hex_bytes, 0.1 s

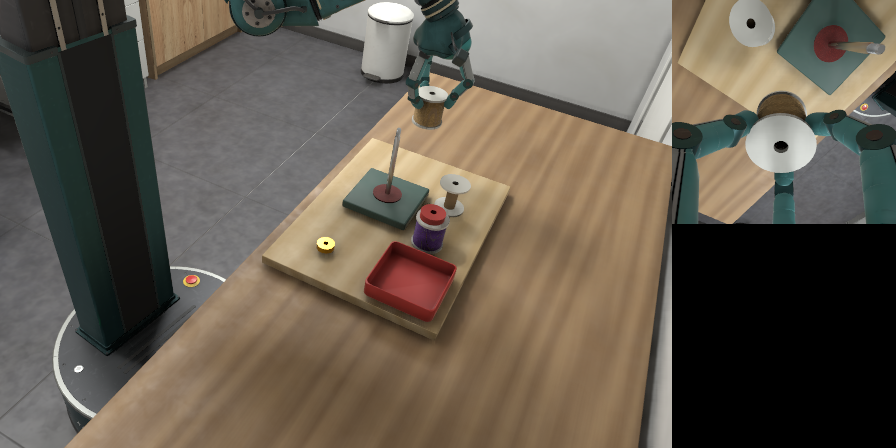R 220 511 969, 1 100 0, -94 0 34, 46, tips 0 -34 152, 26 15 152, -26 15 152. Base. Camera 1520, 6 65 76, 100 -9 0

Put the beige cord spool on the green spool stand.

8D683B7548007FE80FC9A8008008007F080A7F7800800800800800800
